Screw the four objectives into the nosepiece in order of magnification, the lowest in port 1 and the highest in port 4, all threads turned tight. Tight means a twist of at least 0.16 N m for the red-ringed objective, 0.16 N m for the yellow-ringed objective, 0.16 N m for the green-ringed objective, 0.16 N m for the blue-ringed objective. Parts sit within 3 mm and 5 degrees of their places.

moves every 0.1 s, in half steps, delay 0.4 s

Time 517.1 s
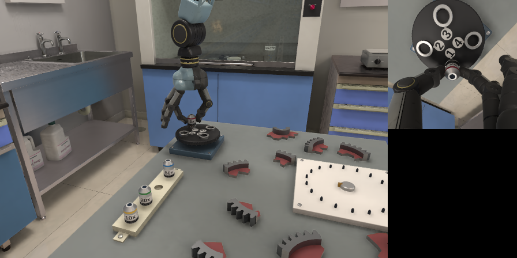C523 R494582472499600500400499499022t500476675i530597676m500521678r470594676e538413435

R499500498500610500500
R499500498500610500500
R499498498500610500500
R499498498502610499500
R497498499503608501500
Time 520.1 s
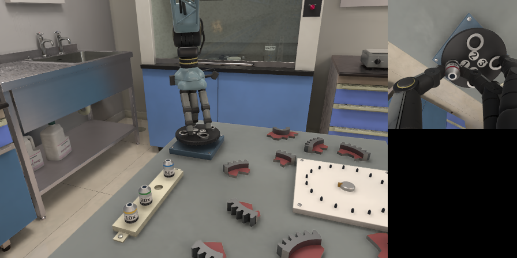C523 R494583471500600500529500404022t500476675i530596676m500522678r470594676e507448378

R502498499499444498500t500496500i500502499m500502499r500502499e508458533
R504500500499422498500t500494500i500511494m500504499r500512494e521416567
R503498501497408499500t500494500i500516491r500520489e535396598
R502498499497402499500t500498500i500516490m500502500r500517490e547400612
R497498499497400499500i500512491r500514491e549420599
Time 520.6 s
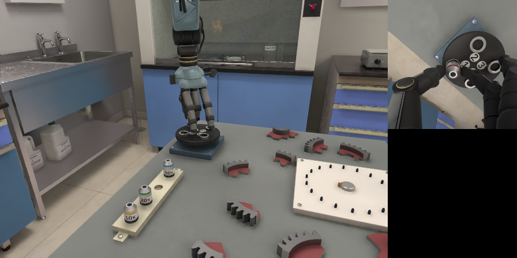C523 R494582471500600500547500412027t500474676i530597676m500525678r470594676e508443381

R497496499498398501500i500508493r500511492
R499498498498400501500i500509492r500509493
R499500498499400498500i500507494
R499500498499400498500i500505496
R499500498497398499500
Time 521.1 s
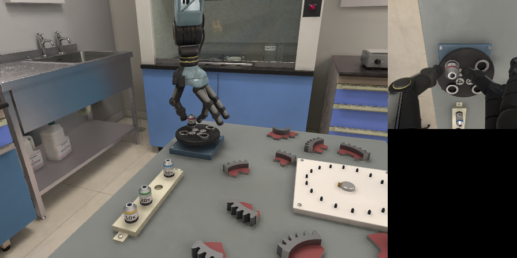C523 R494581471500600500597500476036t500469676i530616664m500528678r470617663e518421405

R502500499497396499500r500501499
R500500500497394499500
R499500498498392501500
R500500500498390501500
R502500499498390501500
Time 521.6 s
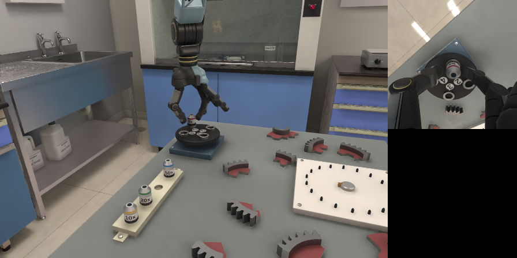C523 R494581471500600500583500555036t500469676i530625657m500528678r470624658e523417413

R500500500497390499500
R499500498499390498500
R499500498500390500500
R501500497498390501500
R503500501497392499500
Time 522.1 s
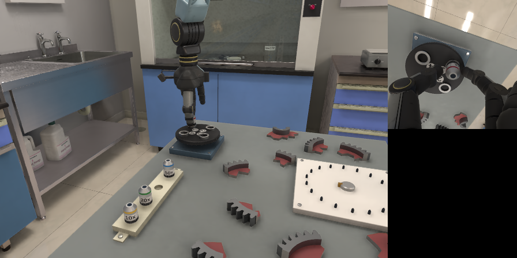C523 R494581471500600500491500600036t500469676i530625657m500528678r470624657e532413427

R500500500497392499500
R499500498498390501500
R501500497498390501500
R502500499500390500500
R500500500500390500500
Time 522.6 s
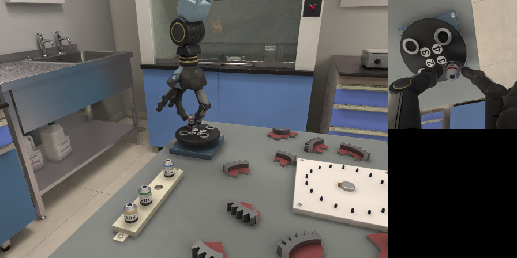C523 R494581471500600500417500556036t500469676i530625657m500528678r470624657e539412435

R499500498500390500500
R500500500497392499500
R500498500498392501500
R500498500498390501500
R501500497500392500500
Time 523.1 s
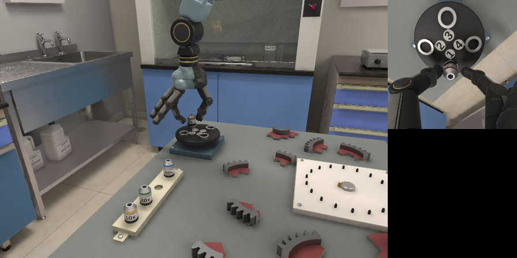C523 R494581471500600500413500452036t500469676i530625657m500528678r470624657e550413448

R502502499500394500500
R499502498500396500500
R500502500498398501500
R500504500498402501500
R503504501500404500500
